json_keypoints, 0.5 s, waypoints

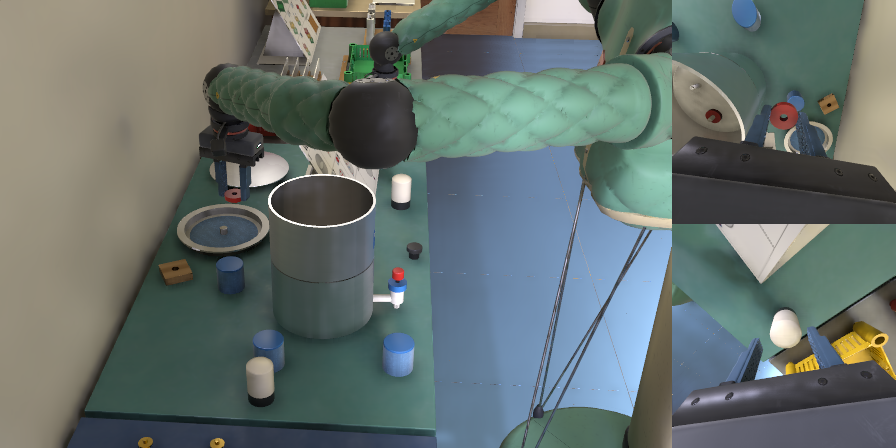R 555 -647 103, -1 0 -100, 90 -44 -1, 63. L 832 74 278, 1 0 -100, 95 -30 1, 36. Base. Camera 551 1469 1058, 5 -85 -52, -100 -6 0
{"right": {"points": [555.3, -647.5, 222.8, 517.1, -628.8, 103.1, 592.3, -665.1, 102.5]}, "left": {"points": [831.0, 74.6, 398.2, 858.6, 66.0, 278.4, 805.4, 82.8, 277.9]}, "base": [0.0, 0.0, 0.000]}

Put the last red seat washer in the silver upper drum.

{"right": {"points": [555.0, -647.5, 222.3, 516.7, -628.7, 102.6, 591.8, -665.0, 102.0]}, "left": {"points": [702.6, 77.2, 397.7, 725.1, 83.4, 277.8, 680.4, 71.6, 277.7]}, "base": [0.0, 0.1, 0.000]}
